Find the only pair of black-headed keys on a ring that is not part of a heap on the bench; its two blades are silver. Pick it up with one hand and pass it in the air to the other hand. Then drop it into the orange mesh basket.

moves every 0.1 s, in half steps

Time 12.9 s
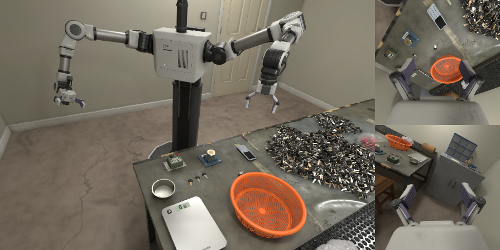C532 R363623481560507421429458443096e350550558 L583602452500600500595500467096e621525517

R500498502 L500498504
L502500504
R500500502e503502490 Le497492494
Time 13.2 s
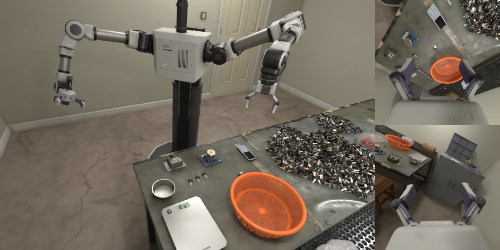C532 R363623481560507421429459443096e350550558 L583602452500600500595500467096e621525517

Re503500486 Le497488492
Re506498482 Le497484490
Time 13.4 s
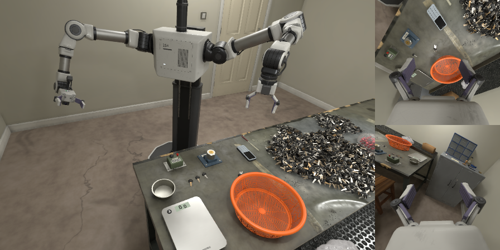C532 R363623481560507421429458443096e350550557 L583602452500600500594500467096e621524517

Re506498480 L500500502e497482488
Re506498478 Le497480486
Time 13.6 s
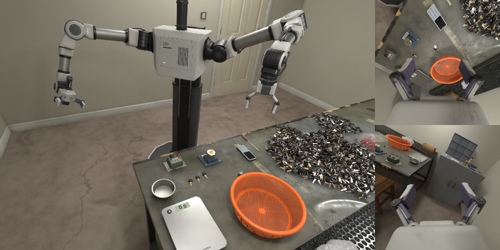C532 R363623481561507421429459442096e351549556 L583602452500600500594500467096e622523516

Re508498477 Le499476486
Re508496475 Le499474484
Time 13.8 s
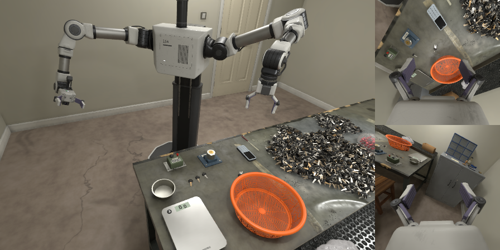C532 R363623481561507421430459442096e351549554 L583602452500600501595500467096e622521515

Re511498473 Le497470484
Re510498475 Le496470482
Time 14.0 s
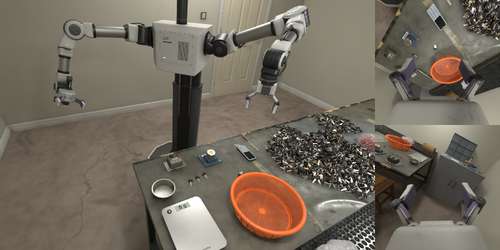C532 R363623481561507421430459442096e352548551 L583602452500600500595500467096e622518514

Re512500477 Le494468481
Re512500479 Le494468481
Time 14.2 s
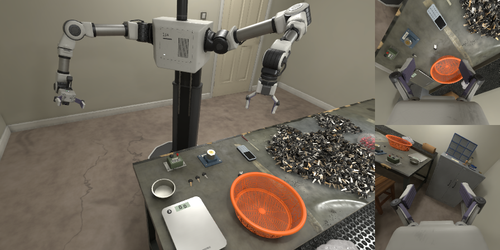C532 R363623481561507421430459442096e353548549 L583602452500600500595500467096e622515512

Re512500481 Le492466481
Re512500481 Le490466481
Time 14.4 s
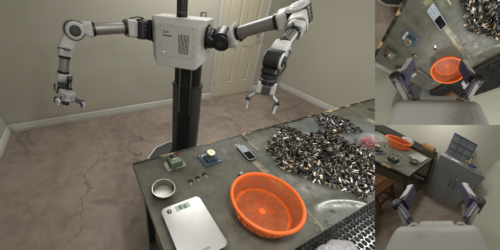C532 R363623481561507421430458442096e354547547 L583602452500600500595500467096e622512511

Re512502483 Le490468481
Re509502487 Le489472483
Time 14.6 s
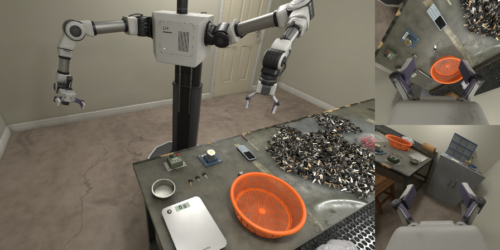C532 R363623481561507421430459442096e355547546 L583602452500600501595500467096e621509509

Re509502491 L500496504e491476485
R502496502e507502493 Le491480489
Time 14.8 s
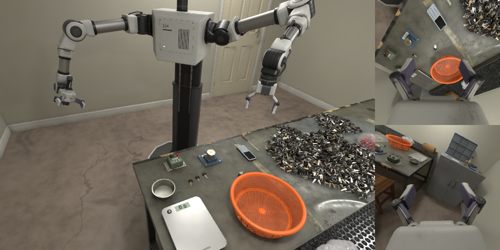C532 R363623481561507421430459442096e356547545 L583602452500600500595500467096e621507508

Re505500494
hold
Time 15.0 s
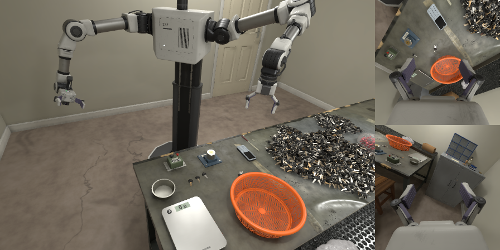C532 R364623481561507421429459443096e356547544 L583602452500600500595500467096e621506508

R500498504
hold
hold
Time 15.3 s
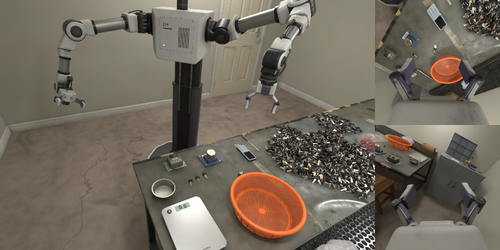C532 R364623481560507421429459443096e356547545 L583602452500600500595500467096e621506508

hold
L500504498498512500500
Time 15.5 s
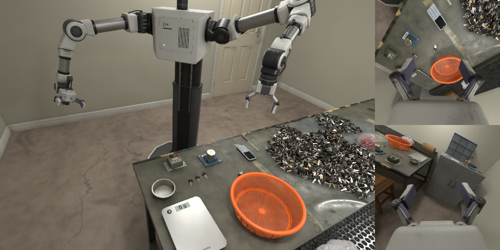C532 R364623481560507421429459443096e356547545 L583602452500600500594500466096e621506508

L501514494496526500495
L499524488496538500500
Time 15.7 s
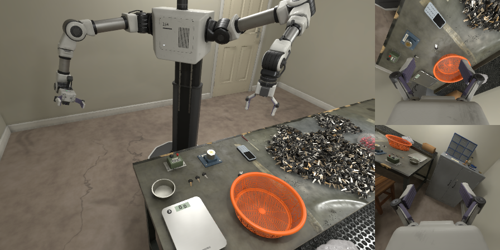C532 R364623481560507421429459443096e356547545 L583604450500600499590499456092e620506506

L497532484496546500492
L498534480494552499500
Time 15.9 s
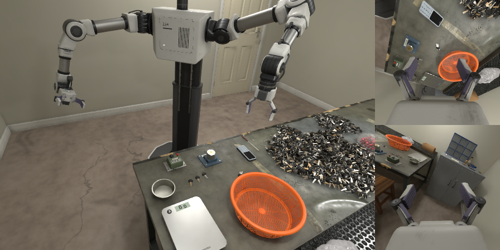C532 R364623481560507421429459443096e356547545 L582608448500600498580499440087e617505503

L496534482492554499496
L496534482492554499500
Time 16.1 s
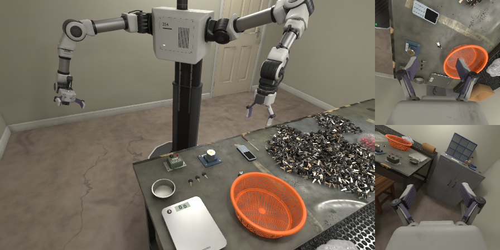C532 R363623481560507421429459443096e356547545 L582612446500600495566497425084e614505500

L498534482492554497496
L498534482492554497500
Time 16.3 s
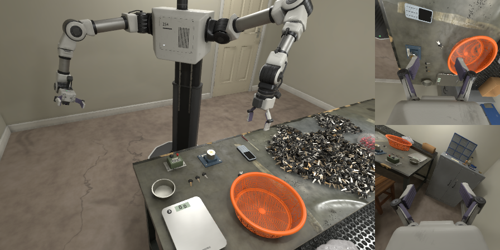C532 R364623481560507421429459443096e356547545 L581616443499600493550494413080e611506496

R500498502 L495536484492554497497
L493536483492554497500
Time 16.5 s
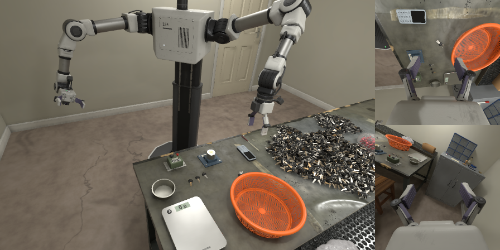C532 R363623481560507421429459443096e356547545 L581621441499600491531492405077e608507493

L495536484492554497496
L495536486492552495500
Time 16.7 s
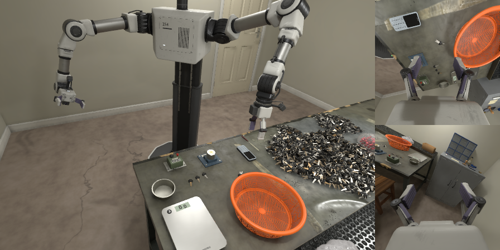C532 R363623481560507421429459443096e356547545 L580625439498599489512489401073e604508490

L495536486490552495497
L493536485490554495500
